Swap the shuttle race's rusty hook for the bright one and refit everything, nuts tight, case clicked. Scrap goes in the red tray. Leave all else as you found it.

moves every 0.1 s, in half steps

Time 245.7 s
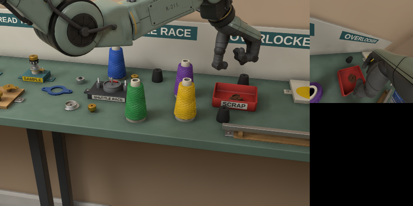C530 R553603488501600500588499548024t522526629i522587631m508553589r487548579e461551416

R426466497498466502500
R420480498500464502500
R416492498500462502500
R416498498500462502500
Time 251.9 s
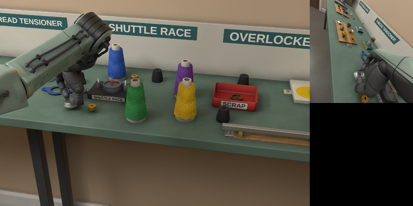C530 R444626482500600500444500583014t522533629i524577631m508554576r487550568e419572387

R504438504500508502500r500502499
R506442506500514500500
R511456507500520500500
R515472509498526500500
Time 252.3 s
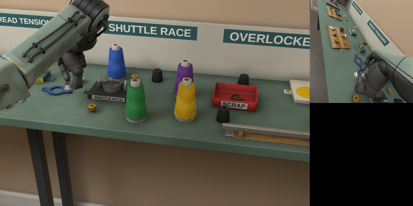C530 R446614483500600501453499588014t522533629i524577631m508554576r487552567e419572387

R517486511498532500500
R519496513500536500500
R519498513502536500500
R519500513500536498500
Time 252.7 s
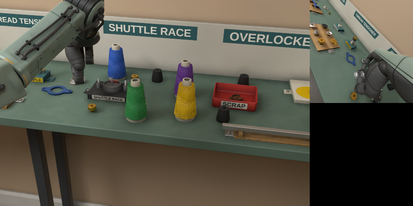C530 R450612486499600500477500597014t522533629i524577631m508554576r487552567e418572386

R519500513500538498500
R519500513502538500500
R519500513502536500500
R519498511500536498500
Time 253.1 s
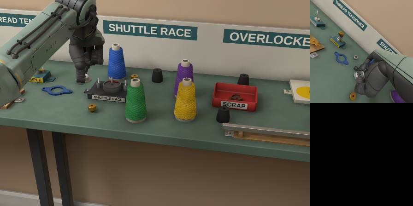C530 R454612489499600500506500600014t522533629i524577631m508554576r487552567e416573384

R519498511500538498500
R519500513500538500500
R519500513500536500500
R519498515500536498500
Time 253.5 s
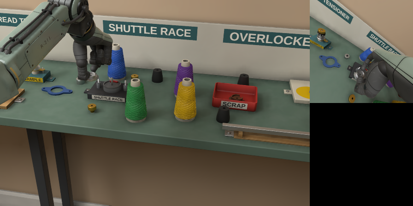C530 R459612491499600500535500594014t522533629i524577631m508554576r487552567e416572385

R519500513500536498500
R519500513500536500500
R519500513500538500500
R519498513500538498500
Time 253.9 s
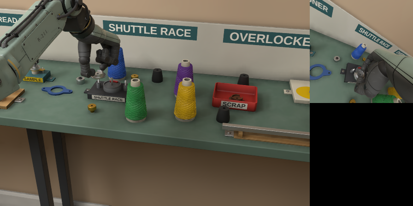C530 R463612494499600500560500580014t522533629i524577631m508554576r487552567e417572389

R519498513500536498500
R519500513500536500500
R519500513500536500500
R517500513500536500500
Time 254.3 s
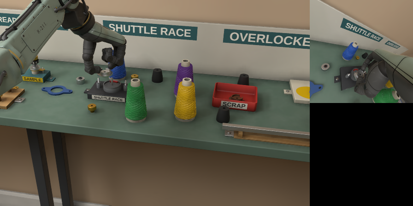C530 R468612497500600500580500560014t522533629i524577631m508554576r487552567e418571395

R517502511500534498500
R515504509500528498500
R511506507500520500500
R506510506500512500500
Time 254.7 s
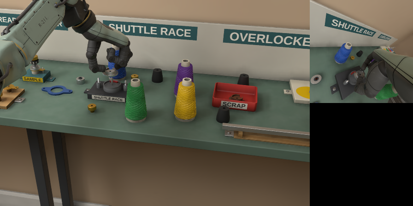C530 R471613499500600500591500542014t522533629i524577631m508554576r487552567e420569401

R502510502500506500500
hold
hold
hold
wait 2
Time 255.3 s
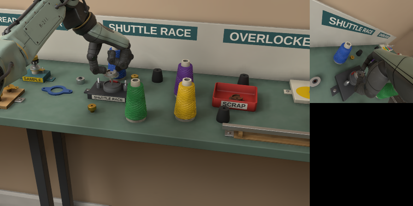C530 R471614499500600501592500538014t522533629i524577631m508554576r487552567e420569402

R502502500
R502506500500498500500
R500510500
R500514498
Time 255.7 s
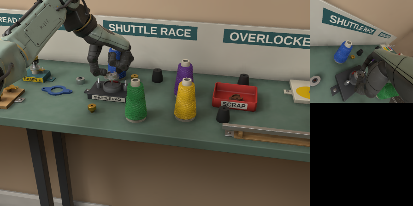C530 R471616499500600500592500539014t522533629i524577631m508554576r487552567e420569402

R500516500
R500516500
R500516500
R500516500
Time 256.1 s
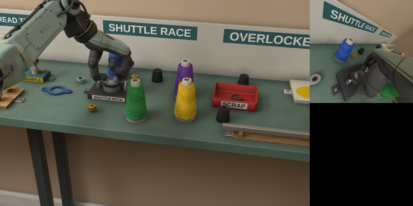C530 R471620499500600500592500539014t522533629i524577631m508554576r487552567e419569401

R500514500
R500514500
R500508500
hold
hold
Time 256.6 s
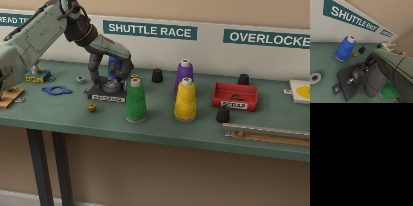C530 R471622499500600501592500539014t522533629i524577631m508554576r487552567e419569401

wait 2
Rt500504498i501494497
Rt500499500i500499500
Ri500501500
Rt500499500
Rt500499500i500502500
Rt500498500i500502500
R500500500t500495500i499506500m500499502r500499502
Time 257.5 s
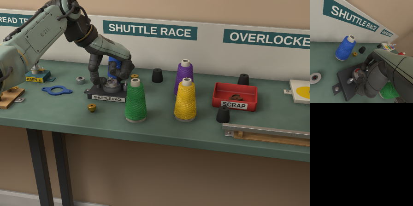C530 R471622499500600500592500539016t522531629i524579631m508554576r487552567e419570401

Rt500493500i499508499m500499507r500498506
Rt500496500i499506499m500498509r500499506
Rm500499508r500499507
Rm500500506r500499506
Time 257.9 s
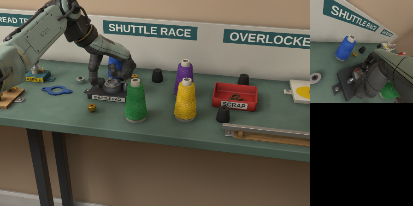C530 R471622499500600500592500539025t522525629i523587630m508552585r487550574e419570401

Rr500498505
R500494500m500501502
R500484500m500500501
R500472500r500500501
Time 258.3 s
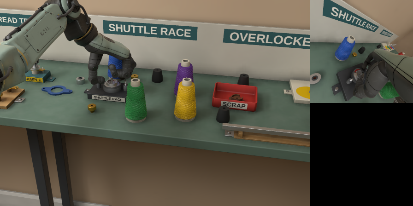C530 R471621499500600501592500539025t522525629i522587630m508552589r487548579e419570401

R498464500500498500500
R490466501500494500500t499497500i499503500m500500501
R482476501498486500500t499495504i499505504
R472486502498478500500i499505504
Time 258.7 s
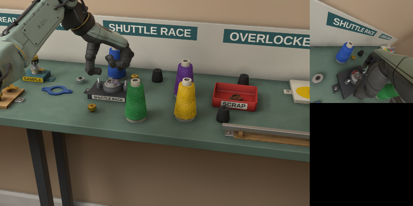C530 R469614499500600500590500544029t521523630i522590632m508552590r487548580e419570400

R462492505500472500500
R456498505500468500500
R456500505500466500500
R454500503500464500500
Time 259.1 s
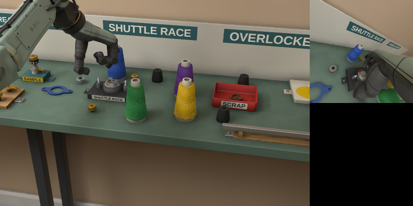C530 R460613501501600500577499564033t521520633i521592634m508552590r487548580e417571396

R454500503500464502500
R454500505500466502500
R454500505500466502500
R454500505500464502500
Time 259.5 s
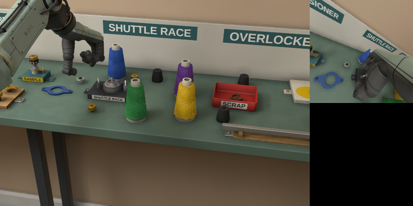C530 R450613502501600500556500583033t521520633i521592634m508552590r487548580e416572392

R454500505500464500500
R456504503500466500500
R458508503500468502500
R464514505500472502500
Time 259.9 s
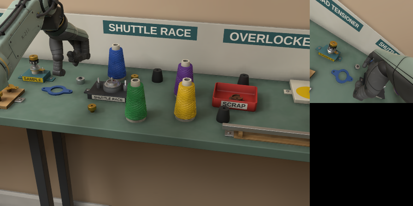C530 R441613502501600500535500594033t521520633i521592634m508552590r487548580e415572390

R472522504500480502500
R480528501500486502500
R490526501
R498518500500498500500
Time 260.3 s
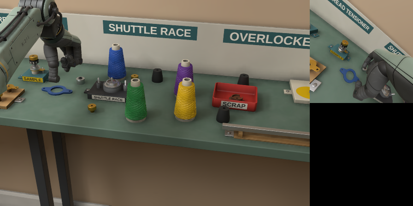C530 R435619503500600499521500598033t521520633i521592634m508552590r487548580e415572390

R500506500
hold
hold
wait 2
R490506501
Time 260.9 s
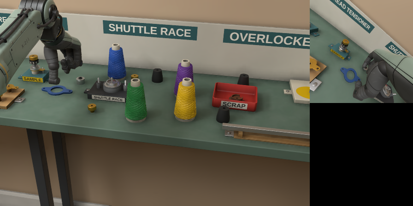C530 R435620503500600500521500598033t521520633i521592634m508552590r487548580e415572389

R482514503
R478528504502498500500
R478536504
R486536503
